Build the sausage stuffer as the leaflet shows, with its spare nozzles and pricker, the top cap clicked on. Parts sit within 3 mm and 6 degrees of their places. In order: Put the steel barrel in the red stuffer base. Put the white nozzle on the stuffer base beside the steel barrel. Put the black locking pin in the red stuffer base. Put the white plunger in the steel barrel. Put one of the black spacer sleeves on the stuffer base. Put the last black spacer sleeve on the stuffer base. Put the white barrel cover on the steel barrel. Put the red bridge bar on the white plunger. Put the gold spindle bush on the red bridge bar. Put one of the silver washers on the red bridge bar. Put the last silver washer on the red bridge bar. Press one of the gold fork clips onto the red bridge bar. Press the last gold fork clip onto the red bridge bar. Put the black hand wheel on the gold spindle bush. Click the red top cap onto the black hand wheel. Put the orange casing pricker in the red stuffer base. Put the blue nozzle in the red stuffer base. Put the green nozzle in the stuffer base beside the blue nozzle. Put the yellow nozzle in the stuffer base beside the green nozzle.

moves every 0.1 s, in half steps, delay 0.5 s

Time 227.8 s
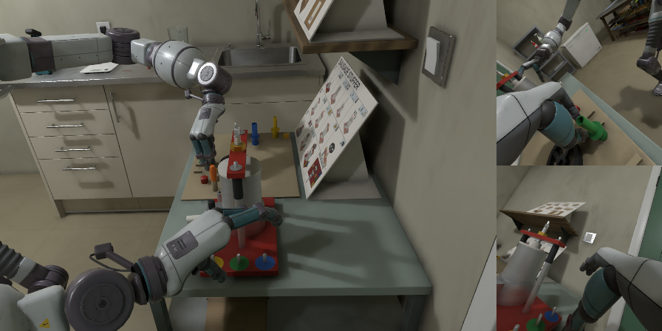C530 R490611370555567549564428526119t521486652i530630654m506630654e347579279 L460633487510599488522509597004t521459653i524426655m508444579e380566587

hold
hold
Lt501495499i501505499
Lt500499500i500501500
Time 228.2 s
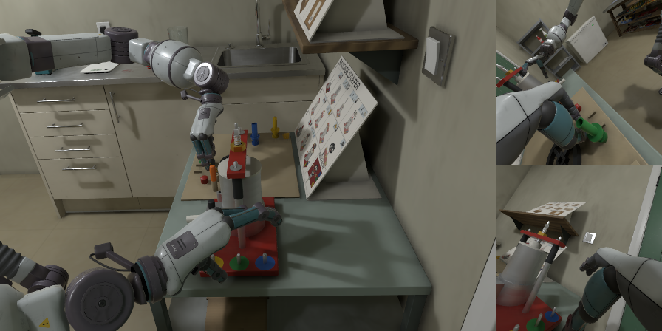C530 R490611370555567549564428526119t521486652i530630654m506630654e347579279 L460633487511599489517509598004t521459653i524426655m508444579e379566588

Lt500501500i500499500
hold
Lt500501500i500499500
Lt500501500
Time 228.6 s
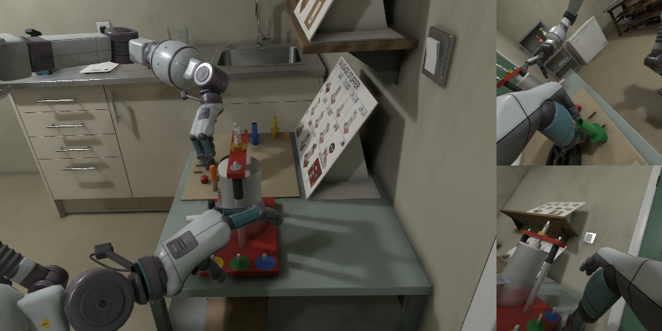C530 R490611370555567549564428526119t521486652i530630654m506630654e347579279 L460633487511599489517509598004t522459653i524425655m508444579e379566588

Lt500505500i499495500m500500501
Lt500508500i498491499m500499504
Lt500510500i498490499m500501506
Lt500510500i499490500m500502510
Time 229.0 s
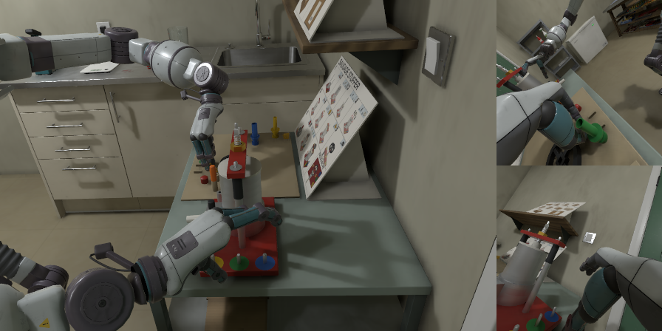C530 R490611370555567549564428526119t521486652i530630654m506630654e347579279 L460633487511599489517509598006t521460653i524424655m508444579e379566588

Li499494500m500501506
hold
Lm500500503
Lm500500503
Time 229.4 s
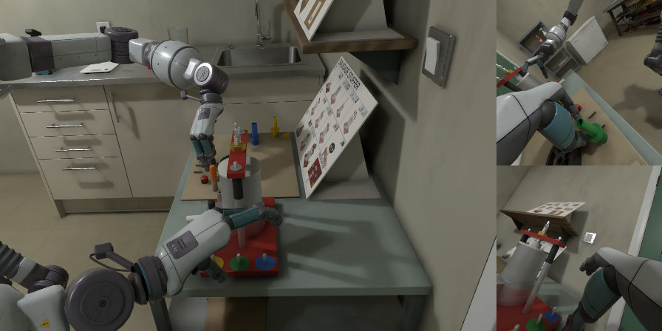C530 R490611370555567549564428526119t521486652i530630654m506630654e347579279 L460633487511599489517509598018t521468653i523416655m508443582e379566588

hold
Lm500500502
L500488500
L500468500m500500502
L502456499506498505500m500500501e511476495
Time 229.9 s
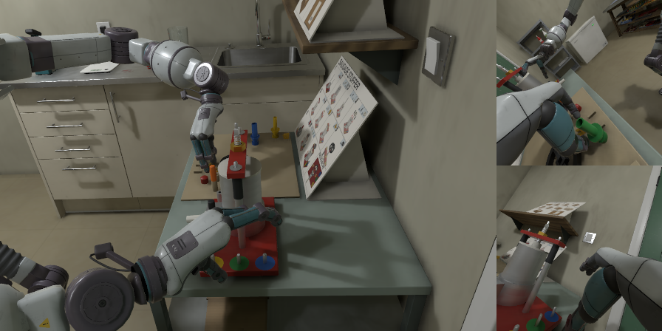C530 R490611370555567549564428526119t521486652i530630654m506630654e347579279 L460633487511599489517509598026t521474653i522410655m509445589e379566588

L503458497512498513500e526466484
L503466495515496516500e533468478
L503478495513494515500e524480482
L502494499509494510500
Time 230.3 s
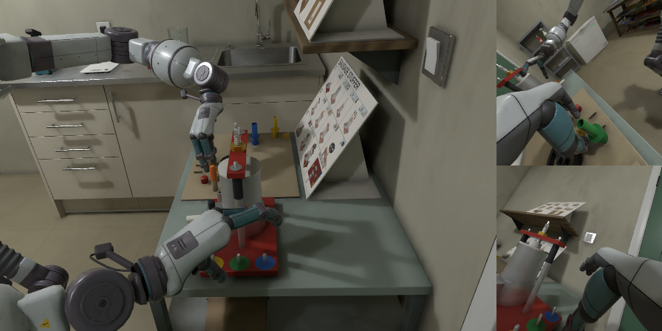C530 R490611370555567549564428526119t521486652i530630654m506630654e347579279 L460630487511599489517509598027t521474653i522409655m509445592e379565588

L501512502
L498520501
hold
hold
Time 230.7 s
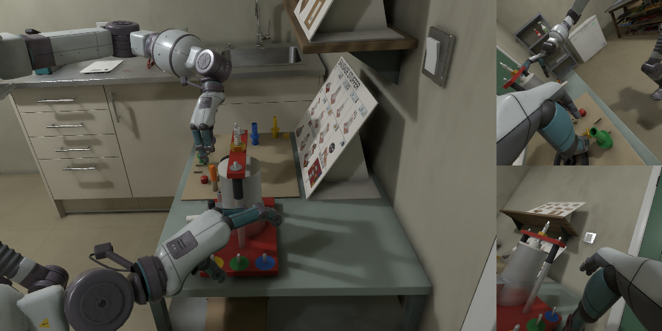C530 R490611370555567549564428526119t521486652i530630654m506630654e347579279 L460623486502600497513502599027t521474653i522409655m509445593e384559585

hold
L500500500
hold
hold
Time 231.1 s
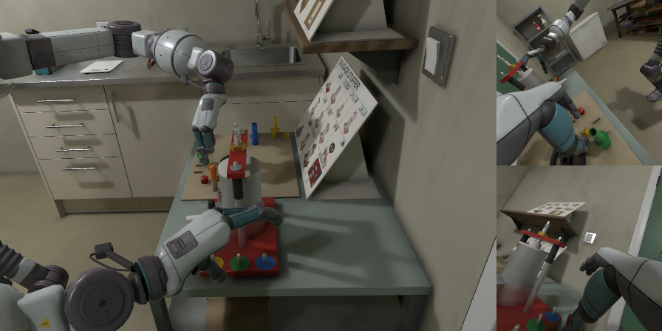C530 R490611370555567549564428527119t521486652i530630654m506630654e347579279 L460626487500600499512501599027t521474653i522409655m509445593e384560585

L502524499500504500500t500496500i500504500
L502546499500506500500t500492500i501507500
L502550499t500489500i501510500
L502532501t500489500i501511500
L501516502t500489500i501511500
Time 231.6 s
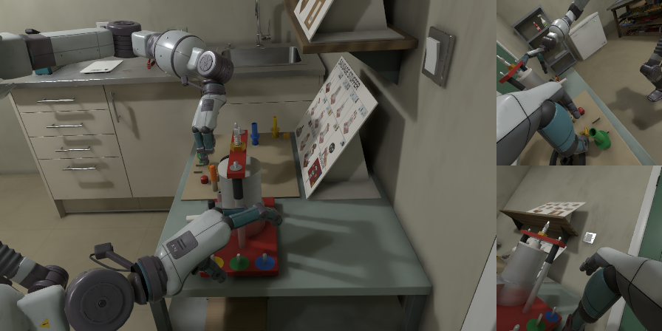C530 R490611370555567549564428526119t521486652i530630654m506630654e347579279 L460626486500600499512501599027t521474653i522409655m509445593e384560585

Lt500498500i500503500
Lt501496499i501505499m500500499
Lt501491497i502510497m500500496
Lt501486496i502514496
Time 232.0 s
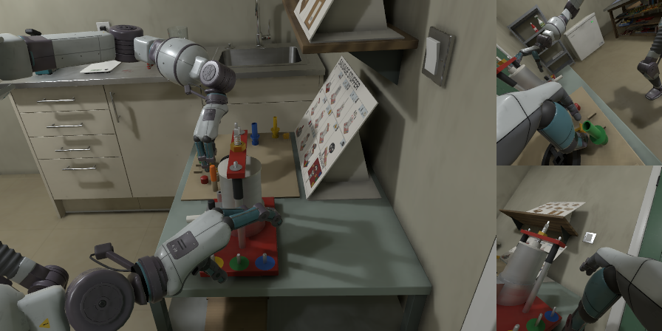C530 R490611370555567549564428526119t521486652i530630654m506630654e347579279 L461634486500600499515501599011t521464653i523419655m509445593e385564583

Lm500500496
Lt501487496i502513496m500500496
Lm500500496
Lm500500496
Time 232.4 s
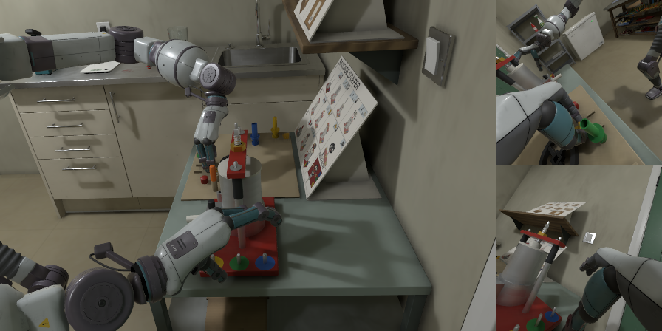C530 R490611370555567549564428526119t521486652i530630654m506630654e347579279 L461634486500600499515501599004t522459653i524425655m509445591e385564583

Lm500500496
hold
Lm500500496
L500496500
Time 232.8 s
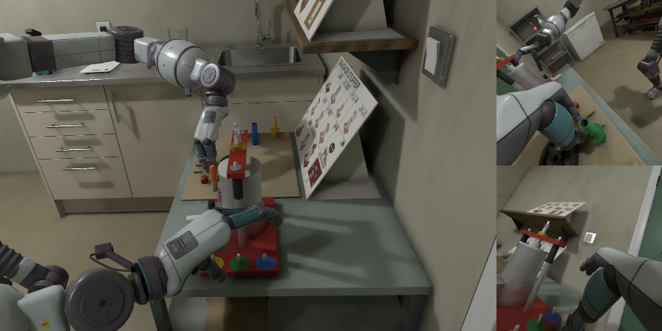C530 R490611370555567549564428526119t521486652i530630654m506630654e347579279 L461634486500600499515501599003t521458653i524426655m509445586e385564583

L501478496e504482499
L503454489500498500500m500499498
L507426473500496500500
L506412457500494500500
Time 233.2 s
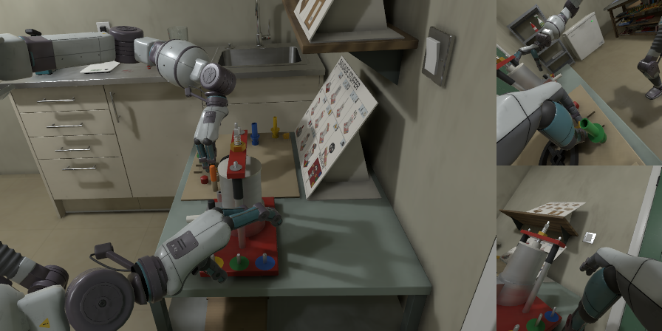C530 R490611370555567549564428526119t521486652i530630654m506630654e347579279 L461634486500600499515501599003t521458653i524426655m509445582e385564583

L508402443498492501500e525462480
L509402439498492501500e527458477
L510402436500492500500e529456472
L512404434500490500500e532458467
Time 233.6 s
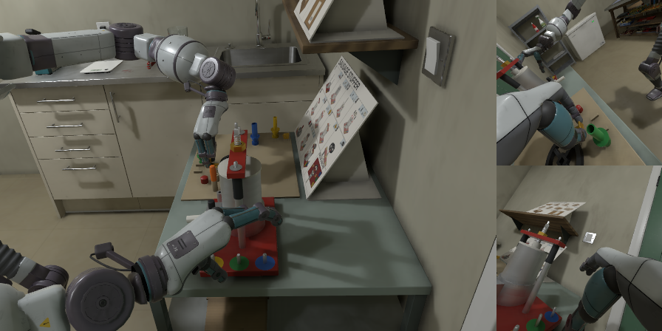C530 R490611370555567549564428527119t521486652i530630654m506630654e347579279 L461626484500600499513501599003t521458653i524426655m509444579e386560583

L512406430500488500500e535456462
L516410428500486500500e534458461
L528420425500486500500e539458451
L539430421500486500500t503488497e546458438
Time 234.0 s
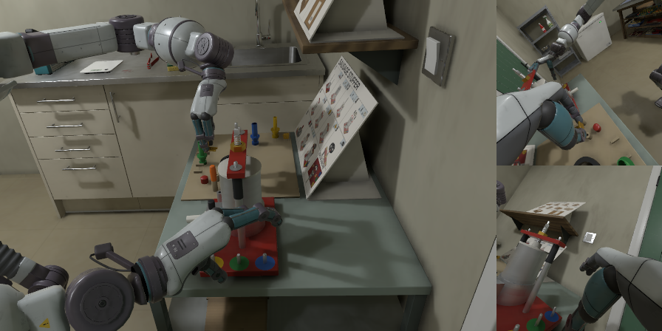C530 R490611370555567549564428526119t521486652i530630654m506630654e347579279 L463606472500600499508501600003t521458653i524426655m509444578e392552578

L550442416500488500500e551460426
L554450417499490498500e550466422
L546464432499494498500e537476437
L534482452499496498500
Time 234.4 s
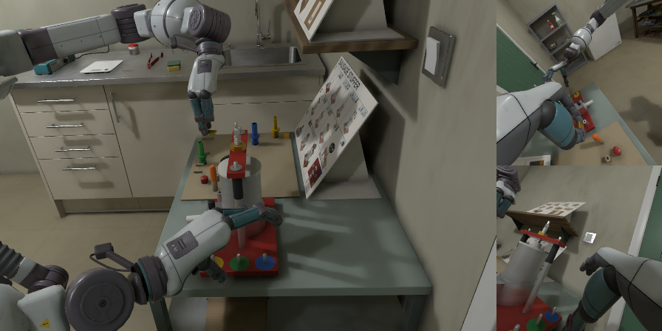C530 R490611370555567549564428526119t521486652i530630654m506630654e347579279 L467588458500600499498501600003t521458653i524426655m509444578e399543569

L518504476
L506520492
L501520502
L501510502
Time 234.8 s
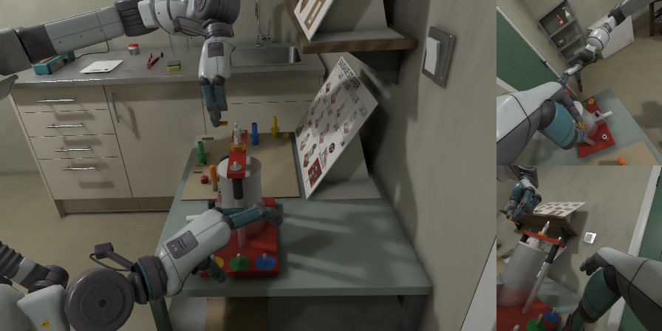C530 R490611370555567549564428526119t521486652i530630654m506630654e347580279 L477578441500600499491500600003t522459653i524426655m509444578e409536554

hold
hold
hold
hold
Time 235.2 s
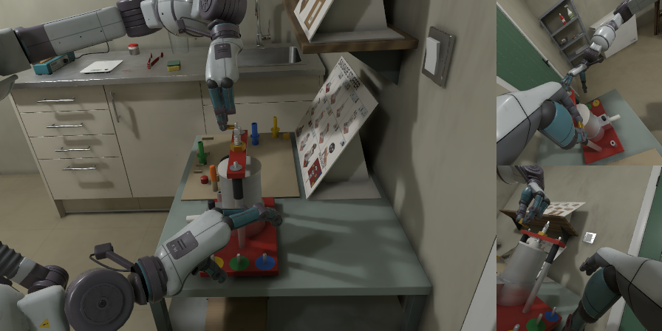C530 R490611370555567549564428527119t521486652i530630654m506630654e347580279 L479580438500600499490501600003t522459653i524426655m509444578e411537551

hold
hold
L502504499500502500500
L504508499499506502500
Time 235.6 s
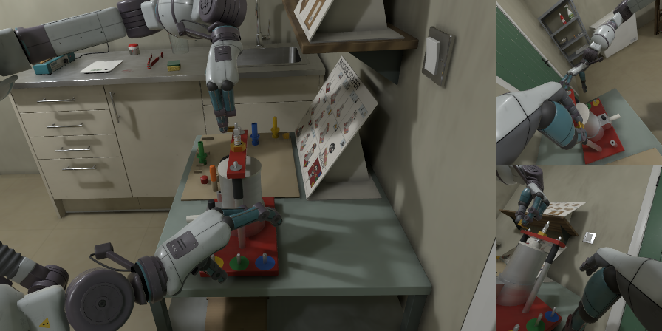C530 R490611370555567549564428526119t521486652i530630654m506630654e347579278 L479580438500600499491501600003t522459653i524426655m509444578e411538551

L510508499499506502500
L515506500
L516502499
L514502498
L510500499
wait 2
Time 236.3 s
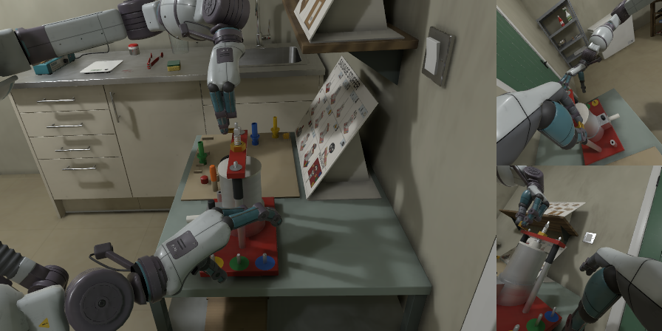C530 R490611370555567549564428526119t521486652i530630654m506630654e347579278 L481581438499600498494501600003t522459653i524426655m509444578e412539550

hold
Lt500494498i501507498
Lt500501500i500501500
Li500499500
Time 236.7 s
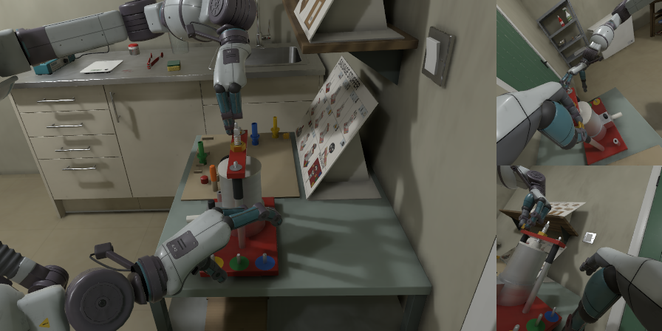C530 R490611370555567549564428526119t521486652i530630654m506630654e347579278 L483581438499600498494501600003t523459653i524426655m509444578e413540548

hold
Lt500501500i500499500
Li500499500
Lt500504500i499496500
